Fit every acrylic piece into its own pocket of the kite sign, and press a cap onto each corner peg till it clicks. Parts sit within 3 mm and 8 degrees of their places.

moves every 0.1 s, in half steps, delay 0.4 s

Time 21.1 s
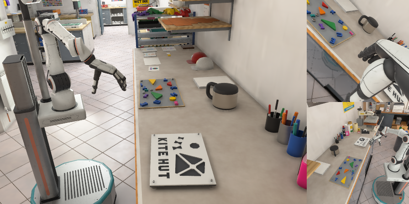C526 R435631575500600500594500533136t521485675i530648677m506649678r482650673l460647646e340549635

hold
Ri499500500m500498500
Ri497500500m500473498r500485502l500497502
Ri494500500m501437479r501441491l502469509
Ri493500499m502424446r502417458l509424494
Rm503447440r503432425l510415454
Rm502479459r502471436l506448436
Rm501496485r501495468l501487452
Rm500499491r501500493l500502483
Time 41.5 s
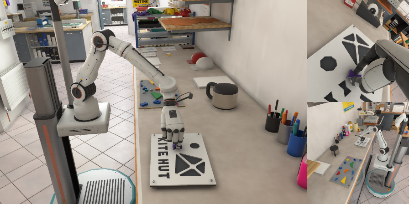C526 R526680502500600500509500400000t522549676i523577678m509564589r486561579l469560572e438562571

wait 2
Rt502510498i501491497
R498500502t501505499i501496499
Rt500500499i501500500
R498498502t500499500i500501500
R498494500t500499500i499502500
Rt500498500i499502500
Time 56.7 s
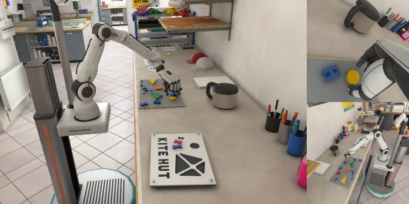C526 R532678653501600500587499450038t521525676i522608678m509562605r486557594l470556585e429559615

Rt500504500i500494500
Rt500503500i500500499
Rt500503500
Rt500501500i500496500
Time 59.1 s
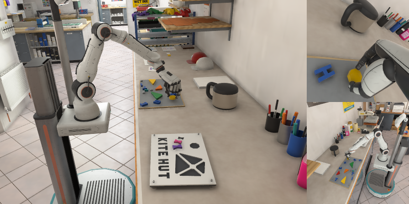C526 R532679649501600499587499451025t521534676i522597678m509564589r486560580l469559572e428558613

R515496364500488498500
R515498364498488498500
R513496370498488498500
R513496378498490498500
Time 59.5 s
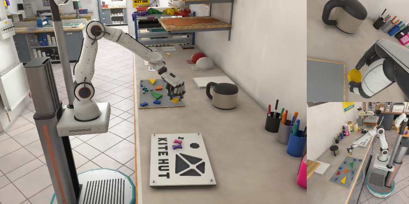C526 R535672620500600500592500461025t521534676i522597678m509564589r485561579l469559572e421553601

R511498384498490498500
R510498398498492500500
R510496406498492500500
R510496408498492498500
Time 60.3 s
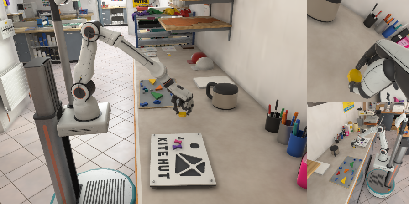C526 R541672570500600501597500477025t521534676i522597678m509564589r485561579l469559572e421552587

R510500392498490500500
R513500376500488500500
R513502370500486498500
R511506376500488498500
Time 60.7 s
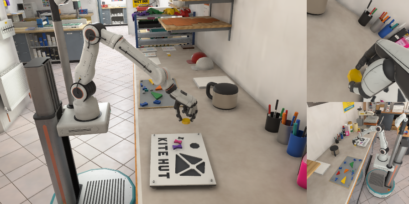C526 R544672550500600500599500483025t521534676i522597678m509564589r485561579l469559572e425554581

R510510394498490498500
R508512418498492498500
R505514444
R501514468498498498500
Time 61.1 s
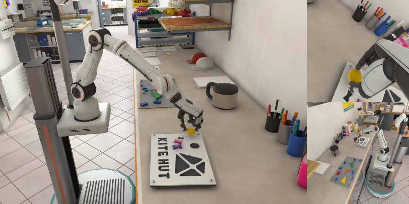C526 R547672527500600501600500492025t521534676i522597678m509564589r485561579l469559572e433560569

R500508488
R498500498
R498498502
hold
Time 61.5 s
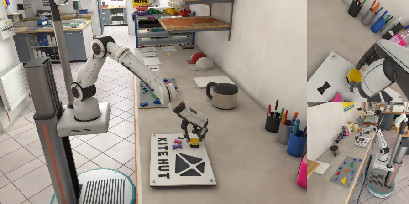C526 R549676508500600501600500498025t521534676i522597678m509564589r485561579l469559572e439568558

hold
hold
hold
R498498506
hold
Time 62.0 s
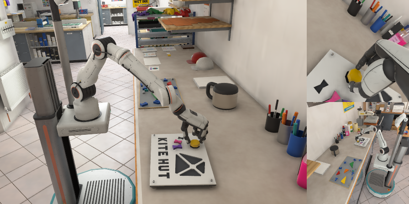C526 R549677506501600500600499498025t521534676i522597678m509564589r485561579l469559572e440569557

hold
R496496500
hold
hold
R498502500
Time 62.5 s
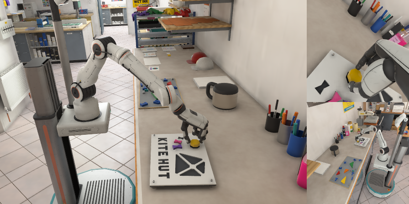C526 R549677507501600500600499498025t521534676i522597678m509564589r485561579l469559572e440568557

R498504500
R498506500
R498506502
R498506502
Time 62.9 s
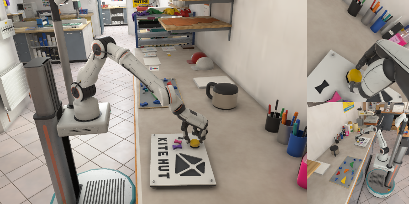C526 R549677507501600500600499498025t521534676i522597678m509564589r485561579l469559572e440568557

R498504502
R498502502
hold
hold
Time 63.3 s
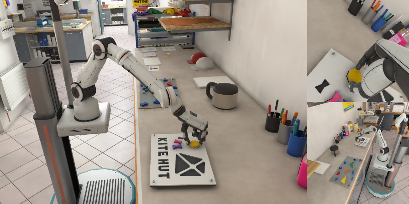C526 R549679507501600500600499498025t521534676i522597678m509564589r485561579l469559572e440569557

hold
R498498500t500504499i500496499
Rt500499500i500501500
R498496502
R498492502t500499500i500502500
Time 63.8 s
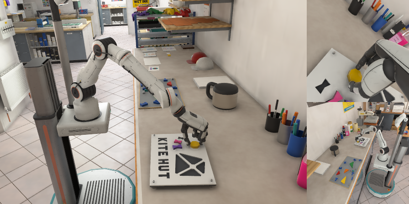C526 R549680507501600500600499498025t521534676i522597678m509564589r485561579l469559572e441569557

Rt500498500i500502500
Rt500495500i500506500m500498505r500498503l500499502
Ri500506500m500499508r500497509l501497507
Rm500499508r500499507l501498505
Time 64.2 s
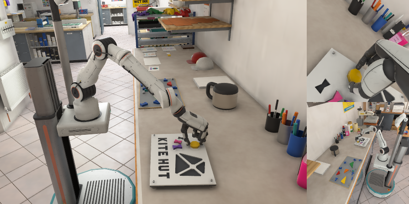C526 R549680507501600500600499498027t521533676i522598678m509564589r485561579l469559572e441569557

R498494502t500500501i500500501m500500509r500499504l501498507
R496486512t500501500i500499500m500499508r500500503l501499506
R495476528i500499500m500499506l501499506
R491470562m500500503r500500503l500500503
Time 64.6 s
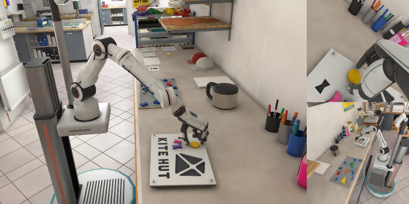C526 R549679507501600500600499498034t521529676i522604678m509563595r486558585l469557577e440569557

R490470596r500500503
R489478620500498500500m500500501r500500503
R487486630
R485494632500498502500r500499502l501500500
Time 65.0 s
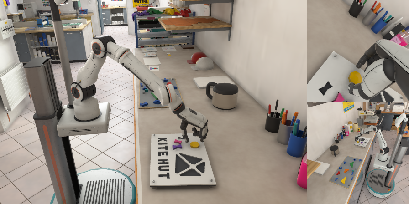C526 R549676511501600500600499498032t521529676i522604678m509562604r486558590l470555584e439567559

R487496630500496502500
R487498632
R487498632
R487498630502498500500
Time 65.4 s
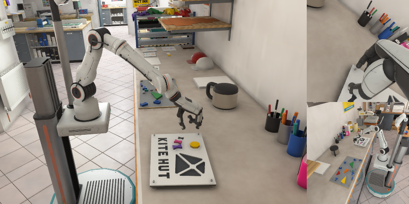C526 R546672536501600500600499499032t521529676i522604678m509562605r486558593l469556584e432559571

R487498630502496500500
R487498632
R487498630502498502500
R487498632504498502500
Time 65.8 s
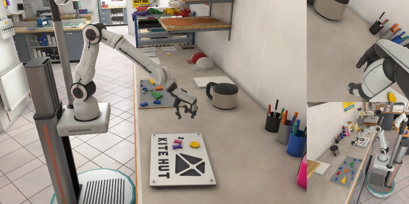C526 R544672565501600499600499500032t521529676i522604678m509562605r486557594l470556584e426554581

R487498632504498500500
R487498634502498500500
R487498632502498500500
R487498630502498500500
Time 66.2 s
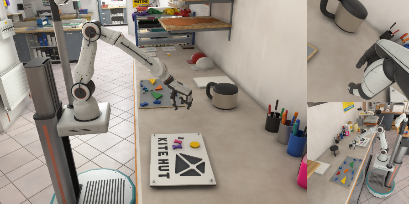C526 R541672593500600499600500502032t521529676i522604678m509562605r486557594l470556584e421552589

R485500628502496500500
R485500630
R487500632
R487498628504498502500
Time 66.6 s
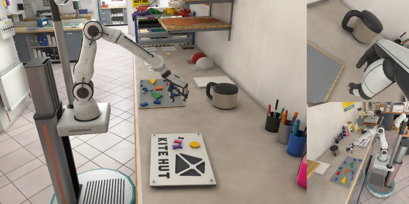C526 R539672621501600499600499504032t521529676i522604678m509562605r486557594l470556584e420552596

R487500628
R487500626502496500500
R487498628
R485496628
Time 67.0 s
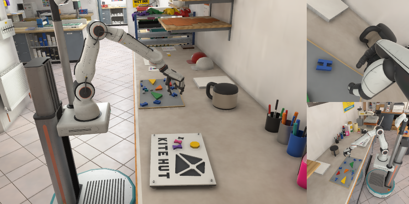C526 R537672647501600499600499505032t521529676i522604678m509562605r486557594l470556584e423554604

R485498630502498500500
R487500628502496500500
R489500624
R487504620
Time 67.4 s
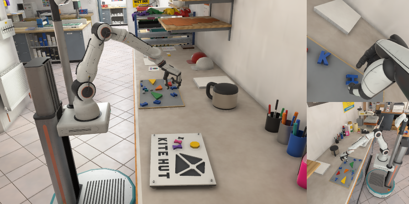C526 R534672678500600499600500507032t521529676i522604678m509562605r486557594l470556584e428558615

R487508612502496498500
R490514592
R494516570
R495518544
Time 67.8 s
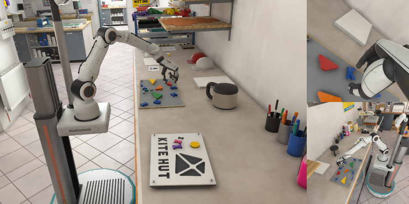C526 R531673707500600499600500508032t521529676i522604678m509562605r486557594l470556584e432566629

R496514520
R498506504
hold
hold
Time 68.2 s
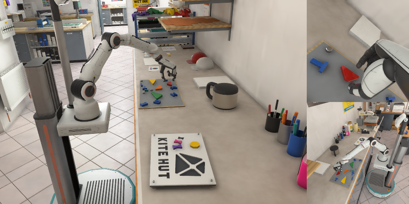C526 R529677725500600499600500509032t521529676i522604678m509562605r486557594l470556584e435576641

hold
hold
hold
R498498496
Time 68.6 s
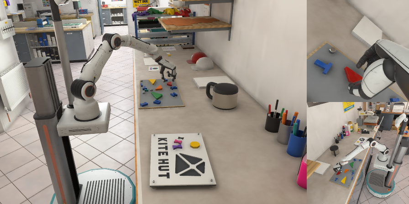C526 R529678727501600499600499510032t521529676i522604678m509562605r486557594l470556584e436578643

R498498494
hold
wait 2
R500512496t500504500i500496500
R500526496
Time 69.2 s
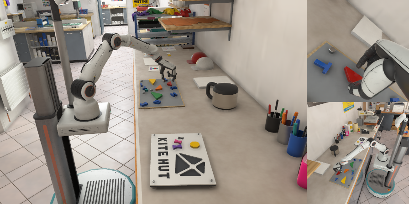C526 R529678727501600500600499510032t521529676i522604678m509562605r486557594l470556584e436578642

R498526496t500504500i500495500
R498512498t500503500i500495500
Rt500503500
Rt500503500i499495500
Rt500503500i499495500
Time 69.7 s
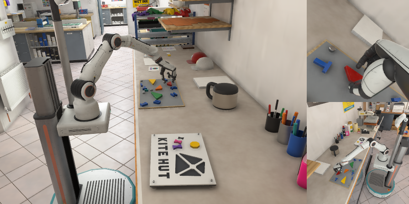C526 R530681726501600500600499509028t521532676i522601678m509562605r486557594l470556584e436579643

Rt500503500i500495500
Rt500503500i500494500
Rt500499500i500498499
R498498498t500503500i500495499m500500499r500501499
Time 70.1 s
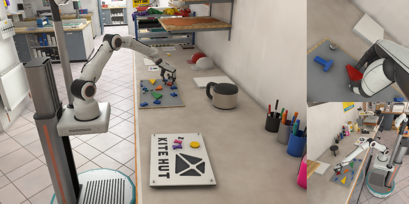C526 R530683726501600500600499510023t521535676i522597678m509562605r486557594l470556584e437579643

Rt500507499i501493498m500500496r500500496l500500497
R498496496t501511498i501491498m500499495r500500496l501501496
R498484490m500500495r500500496
R500468478t501511498i501490498m500500495r500500496l501501496
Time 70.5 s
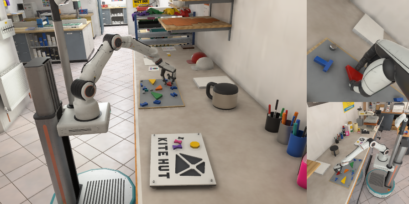C526 R530683726501600500600499510018t522537677i521593679m509562605r486557594l470556584e437579643

R503456446500502500500m500500496r500500496
R506454412m500500496r500501496l500501497
R507462386500504502500m500500496r500501496l500501497
R507474374500504502500m500500496r500501496l500501497
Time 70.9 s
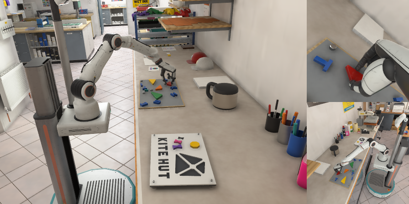C526 R530682726501600500600499510017t521538677i521591678m509561600r486557590l470557581e436578643

R509488368500504500500m500500496r500501496l500501497
R509494366500504500500
R509498366498504502500m500501497r499502498l500501498
R507498368498504502500
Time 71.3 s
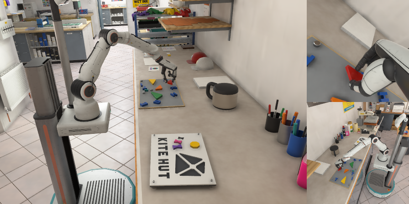C526 R531674709501600500600499508017t521538677i521591678m509562595r486558585l470558576e433568632

R507498368498504500500m500502498r499502499
R509498368498506500500
R509498366498506500500
R509498368
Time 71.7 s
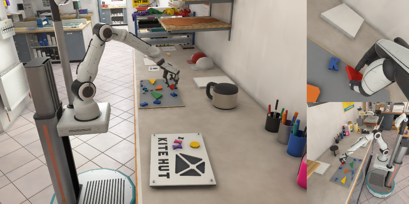C526 R533672681501600501600499505017t521538677i521591678m510562590r486559581l469559573e428559617

R509498368498504500500
R509498368498506500500
R509498368
R509496368498504500500
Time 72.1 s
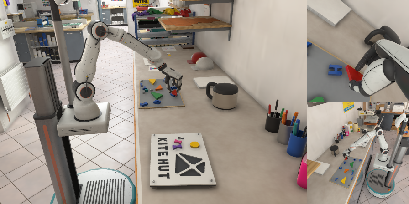C526 R535672653501600501600499502018t521538677i521591678m510564588r485560580l469559573e423554606

R507496366498504500500
R507496368498504500500
R509498366498506500500
R509498366
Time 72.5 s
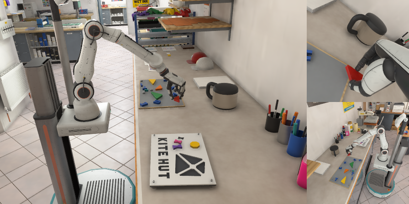C526 R537673625500600501600500500018t521538677i521591678m510564588r485560580l469559573e420552597

R509498366498504500500
R509498366
R507498368496504498500
R507500368496504498500
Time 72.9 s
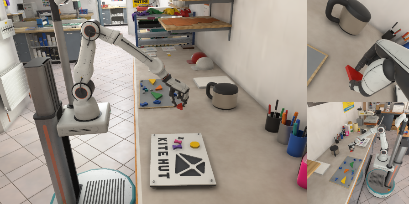C526 R539672596500600501600500496018t521538677i521591678m510564588r485560580l469559573e419552591

R507500368498504500500
R507500366498504500500
R507498370498504500500
R507498370496506500500
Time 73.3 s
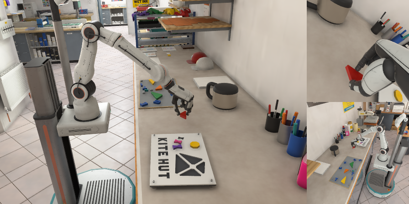C526 R542672568500600501600500494018t521538677i521591678m510564588r485560580l469559573e423553584

R507498372
R507498370498504498500
R507498372498504498500
R507498372498506498500
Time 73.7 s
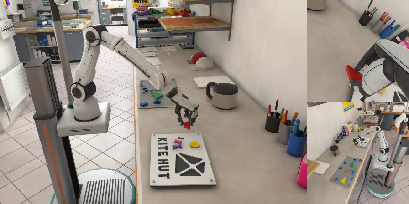C526 R544672539500600501600500491018t521538677i521591678m510564588r485560580l469559573e429557574

R509498370
R507498370498504498500
R507502380498504498500
R507506388498504498500
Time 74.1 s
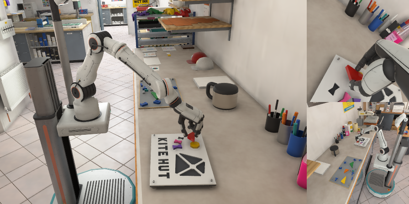C526 R546672511500600501599500488018t521538677i521591678m510564588r485560580l469559573e435563562

R506510408498504498500
R504512430
R503510458496502498500
R502510478
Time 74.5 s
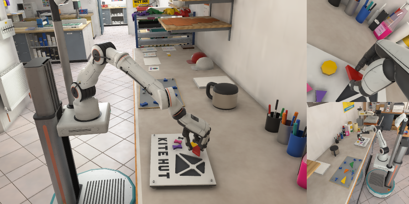C526 R548673483500600501599500486018t521538677i521591678m510564588r485560580l469559573e441575548

R500504494
hold
hold
hold
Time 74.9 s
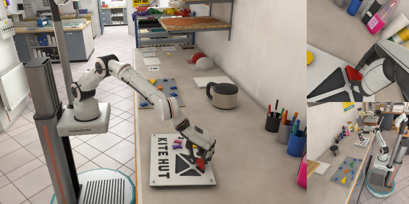C526 R549676466500600501599500484018t521538677i521591678m510564588r485560580l469559573e445587538

hold
R498498504
R498498506
hold
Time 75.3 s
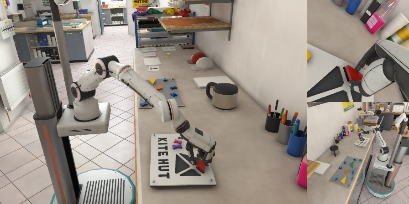C526 R549677465501600500599499483018t521538677i521591678m510564588r485560580l469559573e445587538

R498496504
hold
hold
R498498502
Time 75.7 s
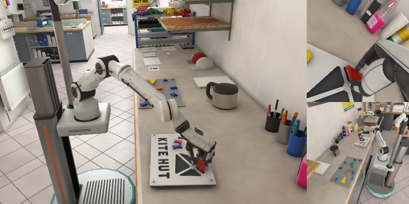C526 R549677466501600500599499483018t521538677i521591678m510564588r485560580l469559573e445587538

R500500502500502500500
R500504502
R498506502
R498506502
R498506502
R498506502
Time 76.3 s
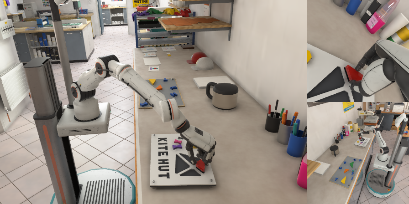C526 R549677466501600500599499483018t521538677i521591678m510564588r485560580l469559573e445587538

hold
hold
hold
hold
